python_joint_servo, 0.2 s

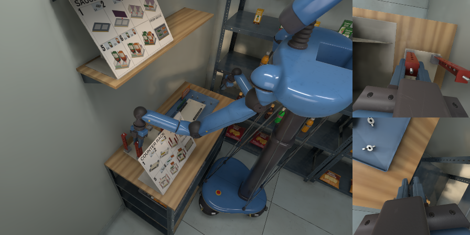R joints 29 -11 126 0 -89 -69, 399 -389 949, 37 -20 -90, 57 -72 40, 13. L joints 21 37 71 -14 -102 63, 606 476 996, 1 26 -97, 100 -4 -1, 28. Torso joints 751. Base. Camera 56 972 1984, 35 -59 -73, -85 -52 2
right.servo_j([0.500, -0.200, 2.202, 0.002, -1.562, -1.203])
right.gripper.move(0.013)
left.servo_j([0.368, 0.651, 1.236, -0.249, -1.778, 1.096])
left.gripper.move(0.028)
torso.move(0.751)
base.move(0.000, 0.000, 0.000)

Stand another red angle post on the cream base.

right.servo_j([0.499, -0.199, 2.202, 0.001, -1.562, -1.202])
left.servo_j([0.368, 0.646, 1.229, -0.247, -1.767, 1.099])
left.gripper.move(0.000)
